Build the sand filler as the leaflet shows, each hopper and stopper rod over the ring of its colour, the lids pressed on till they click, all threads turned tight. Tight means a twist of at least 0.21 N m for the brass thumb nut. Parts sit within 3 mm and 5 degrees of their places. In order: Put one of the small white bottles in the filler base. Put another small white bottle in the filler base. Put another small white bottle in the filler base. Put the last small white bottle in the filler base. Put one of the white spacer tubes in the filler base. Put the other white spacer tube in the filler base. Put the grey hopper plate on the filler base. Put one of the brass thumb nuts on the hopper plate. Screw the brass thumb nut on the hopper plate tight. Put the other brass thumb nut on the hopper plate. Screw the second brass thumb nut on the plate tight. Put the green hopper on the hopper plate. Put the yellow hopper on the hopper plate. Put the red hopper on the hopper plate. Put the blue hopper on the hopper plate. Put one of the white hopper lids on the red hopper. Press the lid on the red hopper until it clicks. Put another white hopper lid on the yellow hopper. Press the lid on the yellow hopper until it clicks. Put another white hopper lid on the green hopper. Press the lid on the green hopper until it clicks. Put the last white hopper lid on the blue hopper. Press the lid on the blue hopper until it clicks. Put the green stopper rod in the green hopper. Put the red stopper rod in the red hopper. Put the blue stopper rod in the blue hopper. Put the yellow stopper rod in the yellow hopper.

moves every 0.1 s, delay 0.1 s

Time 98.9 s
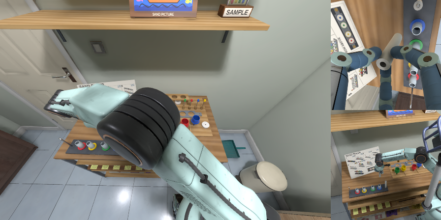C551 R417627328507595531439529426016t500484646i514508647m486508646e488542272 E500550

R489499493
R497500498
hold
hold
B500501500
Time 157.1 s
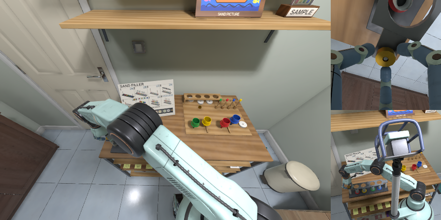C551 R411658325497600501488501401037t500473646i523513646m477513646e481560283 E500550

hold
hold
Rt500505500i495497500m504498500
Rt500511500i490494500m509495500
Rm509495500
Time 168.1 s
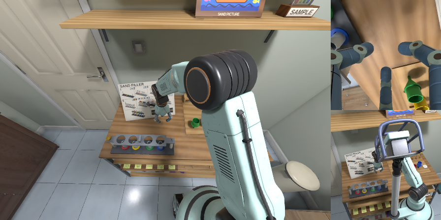C551 R498652357503600501573497568041t500471647i525514647m475514647e524533295 E500550

R556513533501482498500
R553514534501483499500
R553516536501482499500
R552517538502482498500
R549518538502482498500
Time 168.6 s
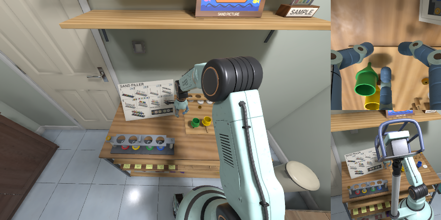C551 R528660376504600504546495589041t500471647i525514647m475514647e537541306 E500550

R548519538502482499500
R549520539502483499500
R548520539502483499500
R547520539502483499500
R548519540502483499500
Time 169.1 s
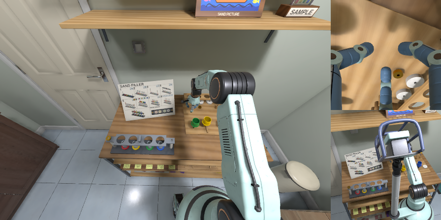C551 R554671396503600507515492599041t500471647i525514647m475514647e550557318 E500550

R546518538502483500500
R540517533502485500500
R529513525502489499500
R518508516501493499500
R508503508
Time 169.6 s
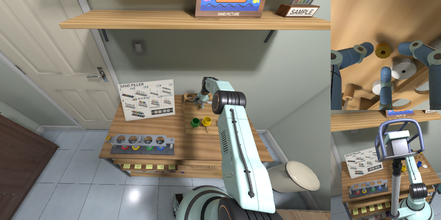C551 R575680413502600510489491599041t500471647i525514647m475514647e563583326 E500550

R502501503501499500500
hold
hold
R501507498
R503515497
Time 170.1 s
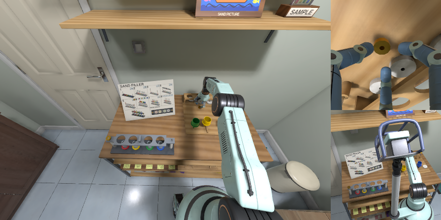C551 R576680414502599510488490599041t500471647i525514647m475514647e564588327 E500550

R503517498
R501515499
R500509500
hold
hold
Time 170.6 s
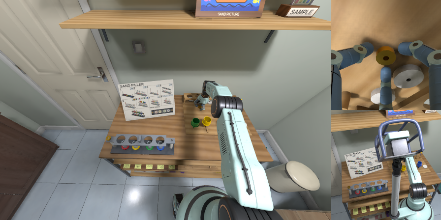C551 R577687413502599510488490599041t500471647i525514647m475514647e565591327 E500550

Rt500506500i495497500m505497500
Rt500513500i489494500m511494500
hold
Rt500504498i495498498m505497498
Rt500503497i494496496m506496496
hold
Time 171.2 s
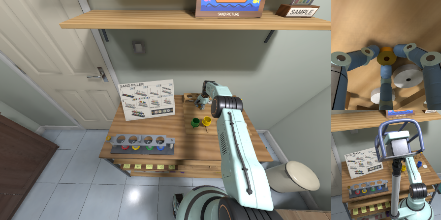C551 R577687413502599510488490599025t500481647i519511648m482511648e565591327 E500550

hold
Ri495498498
Rm505498498
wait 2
R498492498500498500500
R495484496500494500500
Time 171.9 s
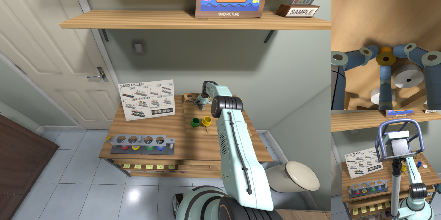C551 R577687413502599510488490599025t500480646i518510646m482510646e565591327 E500550

R489480491500485500500
R482479485499476500500
R477475480499470500500
R474474478498466500500
R474475476498464500500
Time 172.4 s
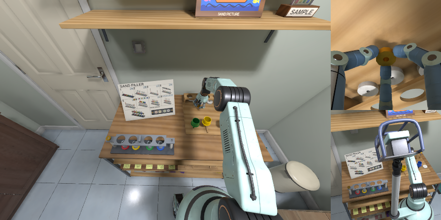C551 R570677407498599510456490589025t500480646i518510646m482510646e562574324 E500550

R474476476498464500500
R474477475499465499500
R475479474499464499500
R475480473498464499500
R476482473498465499500
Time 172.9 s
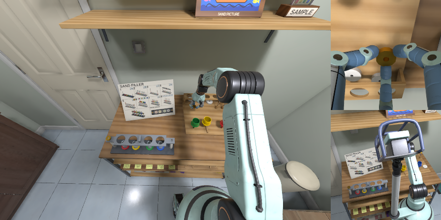C551 R556664394495600506410493542025t500480646i518510646m482510646e555555316 E500550

R475483472499464499500
R476484470499464499500
R474484467499465499500
R473484464499465499500m505496497
R473486462500465499500
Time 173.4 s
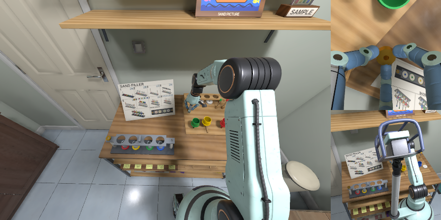C551 R542655377495600501403496477025t500480646i518510646m482511646e548540306 E500550

R472488459500464499500
R472490458500464499500
R473492457500464499500
R473494455500464499500
R473496454500464499500
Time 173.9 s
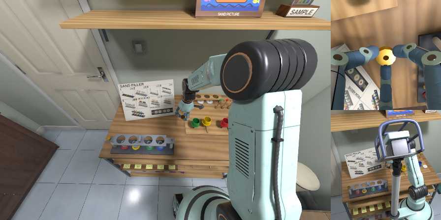C551 R527648356498600499438498421025t500480646i518509646m482510646e541527292 E500550

R474498454500464500500
R475499453500465500500
R478500456500468500500
R479500460500471500500
R484500471500478500500
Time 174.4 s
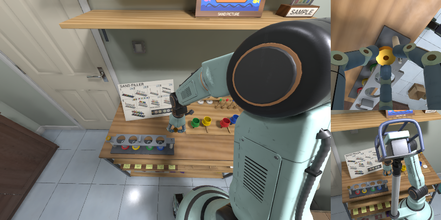C551 R513647331500600500500500400025t500480646i518509646m482510646e536518278 E500550

R490500480500485500500t500503499i497498498m504496498
R495500490500493500500t500502499i498499499m503497499
R499500497499498500500
hold
hold
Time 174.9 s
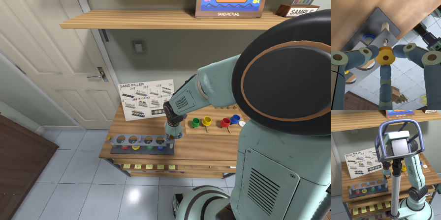C551 R508647321500600500524500403025t500480646i518509646m481510646e535516273 E500550

R500506501499500499500
R499511501497500498500
R499513502497500498500
R500513501498500499500
R500510501
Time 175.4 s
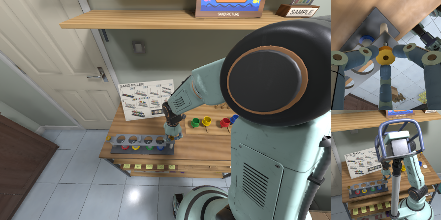C551 R508651321503600497524496403025t500480646i518509646m481510646e533519277 E500550

R500507500t500501500
R499507500i497499499m502499499
R499508501i496498499
R499505501t500502499m502500499
R499502501500500500500i493497498m503499499
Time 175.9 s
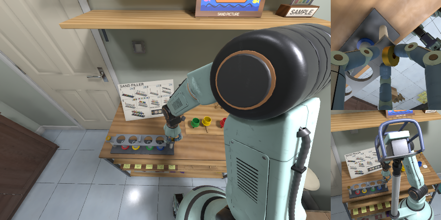C551 R508656321503600496524495403024t500481645i520511646m484508645e531521281 E500550

Rt500502499i492496497
Rt500502500
hold
hold
hold
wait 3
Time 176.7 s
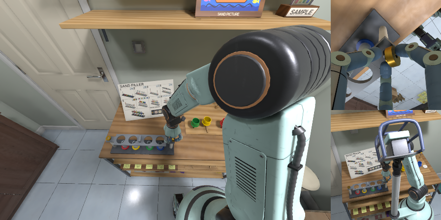C551 R508656321503600496524495403020t500484645i520512647m487507644e531521281 E500550

R499493500
R499487500
R499486500t500501500i492495497m502499500
R499488500
R500492500t500500501i499499500m500500501
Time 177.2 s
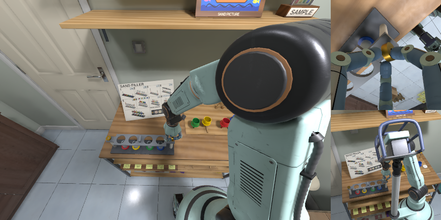C551 R508651322503600496524495403014t500485645i513508644m488507644e532519278 E500550

R500497500t500501500i499500500m501500500
Rt500502500i498499500m502499500
Rt500503499i497498499m503498499
hold
hold
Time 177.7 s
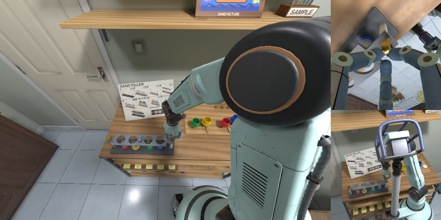C551 R508650321503600496524495403009t500487645i511506644m490506644e533518277 E500550

hold
Ri499500500
hold
Rt500499500i500500501m499501500
Rt500497501i503501501m497502501
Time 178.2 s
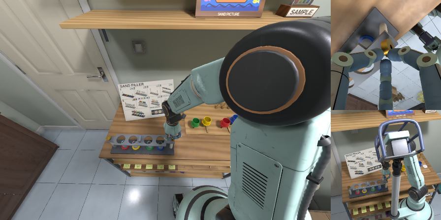C551 R508650321503600496524495403007t500488644i510506644m491505644e533518277 E500550

Rt500495502i505503503m494503503
Rm495503503
Rm496502502
hold
hold
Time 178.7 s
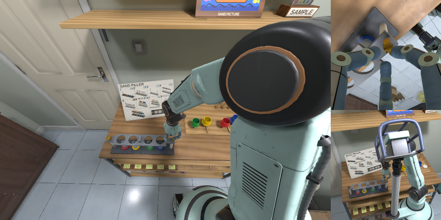C551 R508650321503600496524495403018t500483646i515509647m485508646e533519277 E500550

hold
R499500500501500500500
R498499500502500501500
R498499500503500502500
R499499499504500503500
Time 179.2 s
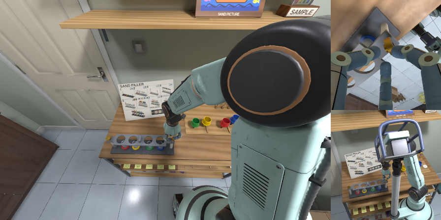C551 R508650322502600498524498403019t500483646i515509647m485509647e533518276 E500550

R499499499504500503500
R499500499504500503500
R499500500505500502500
R499500499505500502500i499499499
R499500499504500503500
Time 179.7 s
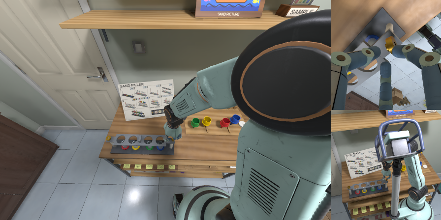C551 R507649321497600506524507403020t500483646i517510647m485509647e534516273 E500550

R499500499504500503500i498499499
hold
Ri497499499
hold
hold
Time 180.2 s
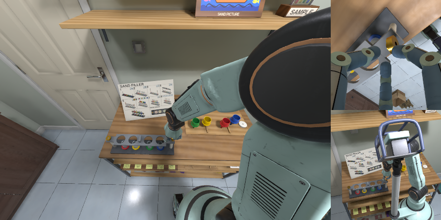C551 R507649321494599511524512404020t500483646i516509646m485509647e535515271 E500550

hold
hold
hold
R499500500503500502500
R499500500505500503500i499500500
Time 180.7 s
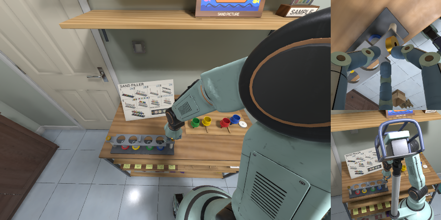C551 R507649321494599511524512404019t500483646i515509646m485509647e536515271 E500550

R499500499505500503500i499500501
R499499499505500503500i500500501
R498499500505500504500
R498500499505500503500i501500501
R499500499503500502500
